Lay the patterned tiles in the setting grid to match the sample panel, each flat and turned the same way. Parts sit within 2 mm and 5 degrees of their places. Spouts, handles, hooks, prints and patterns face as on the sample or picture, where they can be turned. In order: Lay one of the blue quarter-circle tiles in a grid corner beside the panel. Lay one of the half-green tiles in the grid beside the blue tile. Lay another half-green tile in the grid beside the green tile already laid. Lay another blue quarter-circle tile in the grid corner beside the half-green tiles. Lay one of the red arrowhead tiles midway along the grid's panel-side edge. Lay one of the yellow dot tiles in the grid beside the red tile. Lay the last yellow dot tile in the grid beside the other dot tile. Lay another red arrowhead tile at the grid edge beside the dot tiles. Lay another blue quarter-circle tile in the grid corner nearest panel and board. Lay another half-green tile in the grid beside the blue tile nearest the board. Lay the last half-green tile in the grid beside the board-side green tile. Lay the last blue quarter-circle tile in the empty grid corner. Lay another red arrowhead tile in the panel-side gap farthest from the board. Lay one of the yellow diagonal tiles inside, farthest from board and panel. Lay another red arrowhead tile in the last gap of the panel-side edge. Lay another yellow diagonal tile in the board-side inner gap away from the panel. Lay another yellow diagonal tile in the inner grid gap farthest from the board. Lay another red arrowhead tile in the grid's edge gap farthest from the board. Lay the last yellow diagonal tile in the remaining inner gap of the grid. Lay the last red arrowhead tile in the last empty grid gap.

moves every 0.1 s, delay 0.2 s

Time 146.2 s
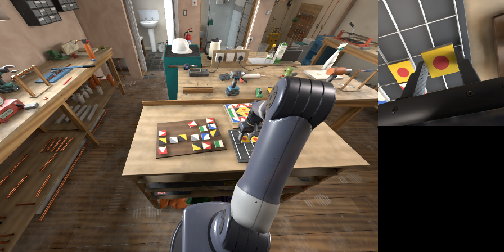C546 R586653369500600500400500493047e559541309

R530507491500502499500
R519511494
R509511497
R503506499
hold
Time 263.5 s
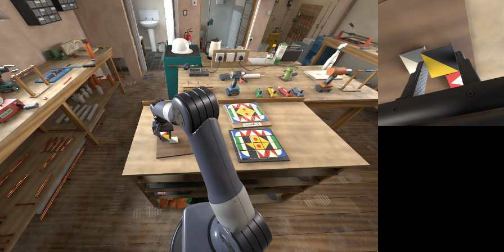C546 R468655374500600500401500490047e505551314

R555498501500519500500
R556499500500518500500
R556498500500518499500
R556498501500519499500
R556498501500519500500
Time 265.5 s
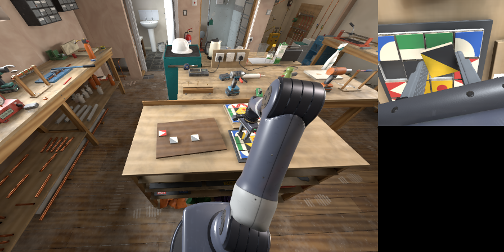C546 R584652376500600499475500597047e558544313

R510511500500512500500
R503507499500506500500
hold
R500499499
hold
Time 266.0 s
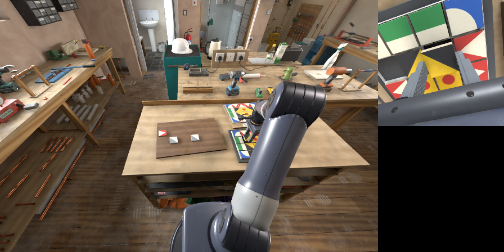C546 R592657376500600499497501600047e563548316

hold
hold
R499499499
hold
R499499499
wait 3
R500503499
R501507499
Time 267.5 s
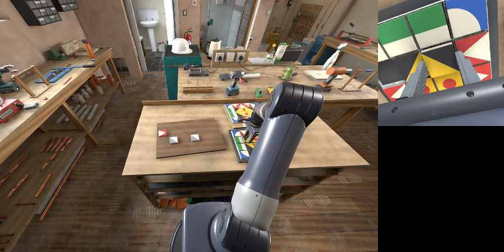C546 R592661376500600499496501600047e564549317

hold
R500499499500500501511
hold
hold
hold
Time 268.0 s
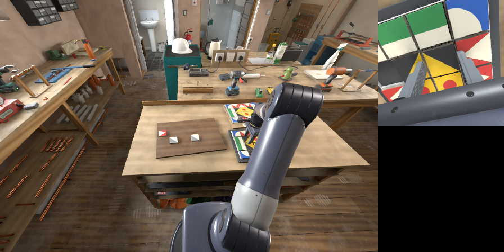C546 R592661376499600499496501600057e564549317

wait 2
R498493500
R495487500
R487483501
R478484501
R467489503501499500500
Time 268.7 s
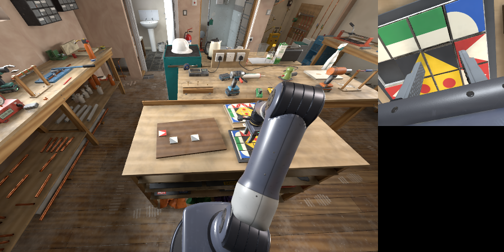C546 R590658376499600499496501600058e563548316

R458495503
R452497505500499500500
R450499505500498500500
R449499505
R449499504500499500500
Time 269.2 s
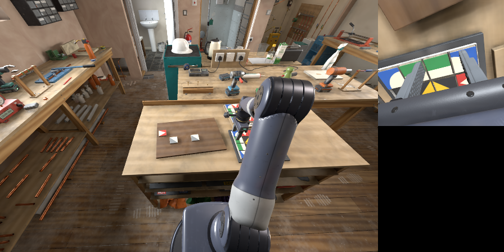C546 R569654379500600500495500600058e553544314

R449499505500499500500
R449499505500498501500
R450499504
R450499504500499501500
R450498505
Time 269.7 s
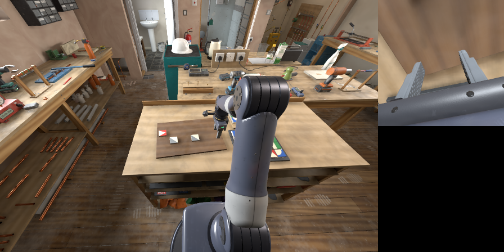C546 R541653382500600500492500600058e541543315

R450498505500498500500
R450499505
R450499504501498501500
R450499504
R450499504500499501500
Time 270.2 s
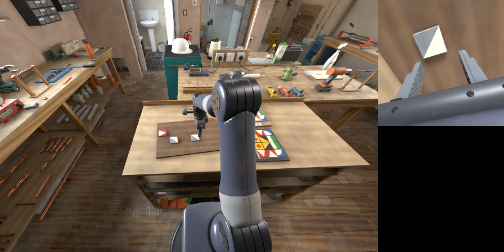C546 R514653385501600499489501599058e528545317

R450499505
R450498505500499500500
R451498504500498500500
R451499504500498501500
R453500504
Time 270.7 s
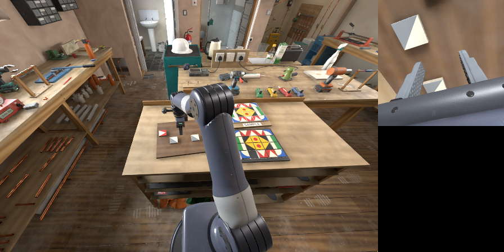C546 R486653388501600500487501599058e515551320

R457501504501499501500
R464504503501498500500
R472508502
R483511501500499501500
R493511500
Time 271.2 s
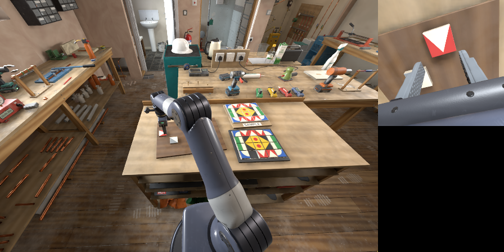C546 R461655391501600500484500599058e501563324

R499506500
hold
R501499499
hold
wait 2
R502499499
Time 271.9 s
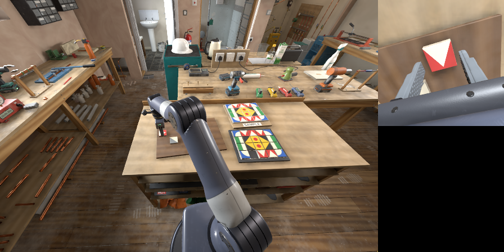C546 R459658391500600500483500599058e499565325

hold
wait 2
R501503499
R501508498
R501510498
R501507499
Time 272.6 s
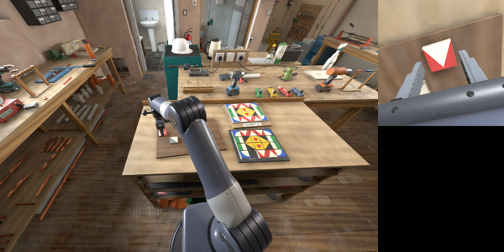C546 R459659391500600500483500599058e499565325

R501504500
R501502500
hold
hold
R500499499500499500485
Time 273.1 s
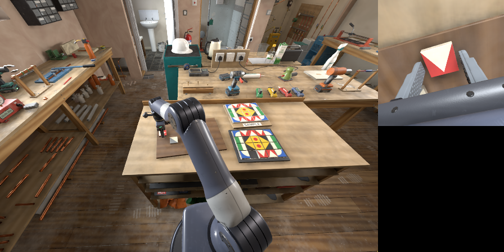C546 R459663391500600500483500599058e499567326

hold
R501499499
hold
hold
R501499499500500500494
hold
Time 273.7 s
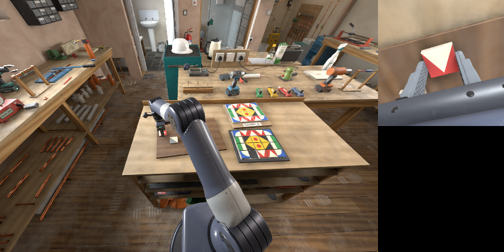C546 R459663391500600500482500598047e499567326

hold
R502492499
R504485498
R511479496501497500500
R520478493500493500500
R532483490500489500500
R542491487500487500500
R548496485500486500500
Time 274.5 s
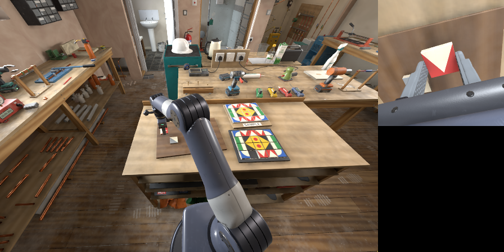C546 R464655389500600500477500597047e502560323

R551498484500486500500
R552498484500486500500
R552498484500486500500
R553498484500486499500
R553499484500486499500
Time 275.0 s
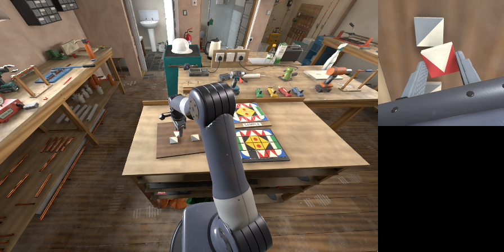C546 R489653382499600500453499588047e516548317

R552499484499485499500
R553498484499485500500
R553498485500486500500
R552499484500486499500
R552499484500486499500
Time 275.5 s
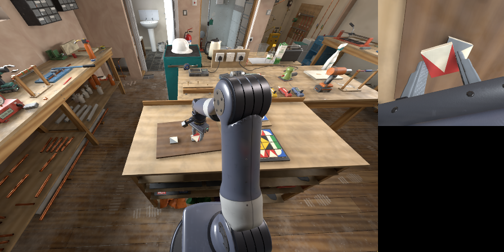C546 R517653373499600499431500572047e530540310

R553498484500486499500
R552498484500486500500
R552499484500485500500
R552499485500485499500
R551499485499486499500
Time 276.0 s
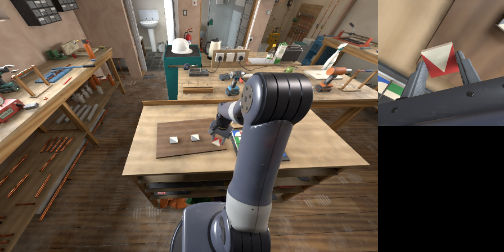C546 R545652364499600499414499551047e542536304

R552499484499486499500
R552499484500486499500
R550499484500485499500
R545501486500486499500
R539504488499486499500
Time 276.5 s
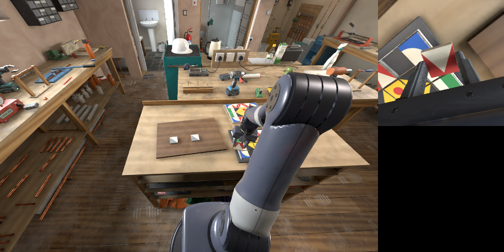C546 R574652356499600499403499526047e553535300

R531507491499486499500
R519510494500488500500
R509511497500491500500
R503507499500495499500
R501502499
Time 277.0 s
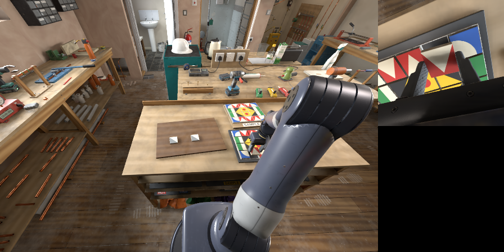C546 R592655350499600498400499501047e561537300

hold
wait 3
R499500500
hold
hold
hold
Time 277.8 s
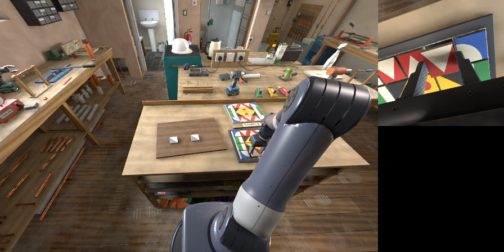C546 R593657350500600498400500496047e562538301

R499504500
R499508501
R499509500
R500507500
R500504499
R500502500
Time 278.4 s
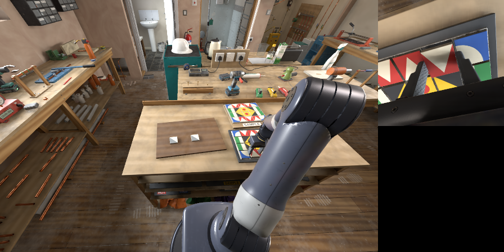C546 R592661350500600498400500496047e563540303

hold
hold
hold
R500500499500500500511
hold
hold
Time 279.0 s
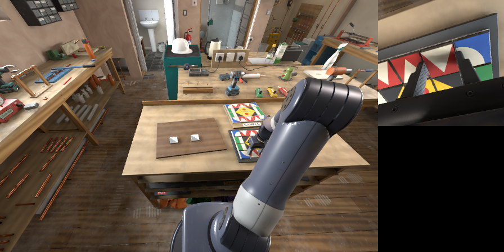C546 R592662350500600498400500496047e564540304

hold
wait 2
R500493499
R500484499500500500517
R500475500
R501468500500500500522
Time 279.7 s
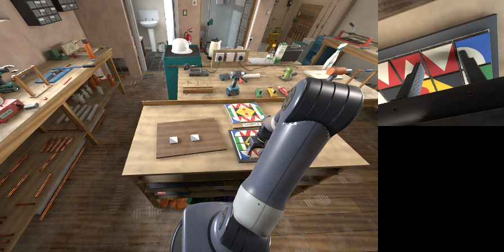C546 R592660350500600498400500496058e563538302

R502460499
R505453497501500500511
R511451494
R516451493500500500507
R516451494
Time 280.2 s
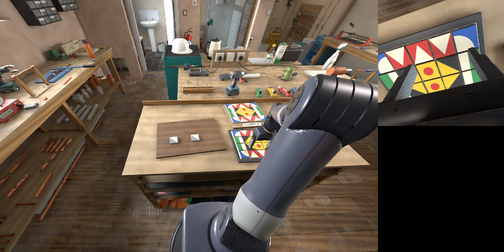C546 R594641350500600499400500496089e558533293

R513453495501499500507
R509460496
R508466496500500500507
R506475497
R504484498
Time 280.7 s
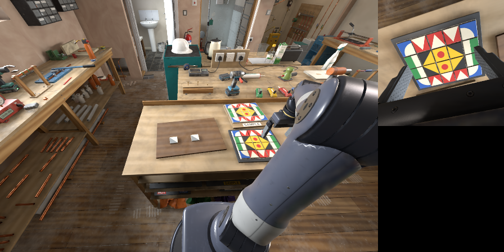C546 R601614347500600500400500496107e554529282

R502492499
hold
hold
hold
hold
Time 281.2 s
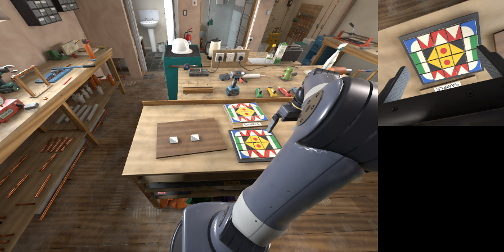C546 R603608346500600500400500496110e553529281

hold
hold
hold
hold
hold
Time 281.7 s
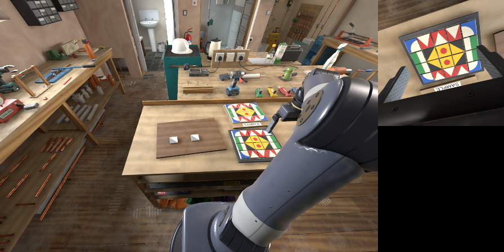C546 R603608346500600500400500496110e553529281

hold
hold
hold
hold
hold
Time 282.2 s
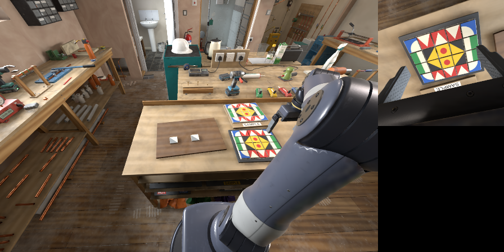C546 R603608346500600500400500496110e553529282

done
